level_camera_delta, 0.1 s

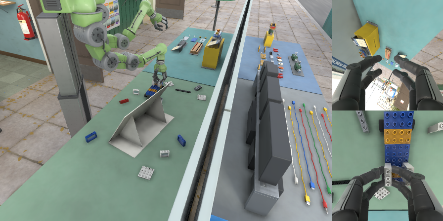R -13 791 1395, 0 100 -1, -94 0 34, 9, tips 18 -11 146, 18 14 145, -18 13 145, -18 -12 146. L 3 483 1749, 54 67 50, -84 47 28, 26, tips 19 21 146, 18 -21 146, -18 -21 147, -18 21 146. Base. Camera 880, 3 61 79, 100 -5 0

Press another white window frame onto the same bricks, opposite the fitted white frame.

R500502500500500500491t500499500i500501501m500501501r500499501 L500500500500500500499t500500500i500500500m500500500r500500500 B500500500
